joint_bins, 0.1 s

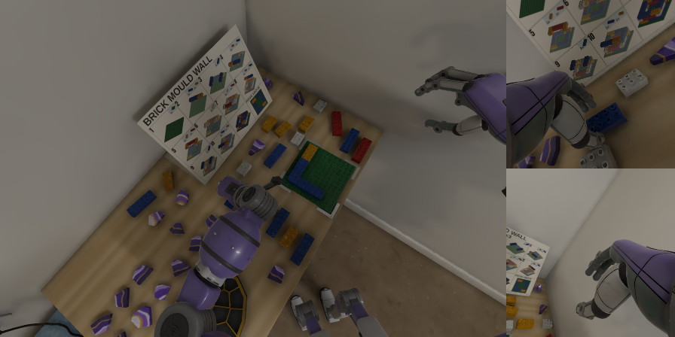R joints 121 52 -54 125 51 -82 55, 539 -137 398, 56 10 -82, 80 15 57, 48, tips 15 15 124, 24 78 125, 6 78 125, -10 40 66. L joints 92 49 -72 102 37 -91 88, 573 259 36, 0 0 -100, -78 -62 0, 44, tips 15 -17 124, 24 -76 126, 6 -77 125, -10 -40 66. Torso joints 407. Base. Camera 370 236 769, 35 -7 -94, -26 -97 -2

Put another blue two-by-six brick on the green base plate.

128 128 128 128 128 128 128 128 128 128 128 128 128 128 128 128 128 128 128 128 126 128 128 127 126 130 129 95 128 126 128 128 130 128 128 130 129 128 128 128 128 128 128 128
